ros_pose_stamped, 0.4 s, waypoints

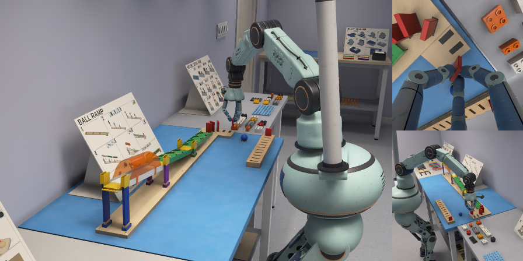R 365 -509 82, 0 1 -100, -95 -32 0, 7, tips 0 -13 147, 9 7 146, -8 7 146. Base. Camera -101 1548 679, 29 -91 -30, -95 -30 2
pose: {position: {x: 0.3648, y: -0.5088, z: 0.0817}, orientation: {x: -0.814, y: 0.581, z: 0.003, w: 0.002}}
gripper: {position: 0.0075}
thumb: {thumb_x: 0.0000, thumb_y: -0.0133, thumb_z: 0.1471}
index: {index_x: 0.0093, index_y: 0.0066, index_z: 0.1462}
middle: {middle_x: -0.0080, middle_y: 0.0067, middle_z: 0.1462}
base: {forward: 0.0000, left: 0.0000, turn_left: 0.000}

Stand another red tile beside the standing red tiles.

pose: {position: {x: 0.3992, y: -0.5178, z: 0.0773}, orientation: {x: -0.731, y: 0.682, z: 0.005, w: 0.003}}
gripper: {position: 0.0000}
thumb: {thumb_x: 0.0000, thumb_y: -0.0084, thumb_z: 0.1454}
index: {index_x: 0.0068, index_y: 0.0039, index_z: 0.1448}
middle: {middle_x: -0.0065, middle_y: 0.0036, middle_z: 0.1451}
base: {forward: 0.0000, left: -0.0001, turn_left: 0.000}
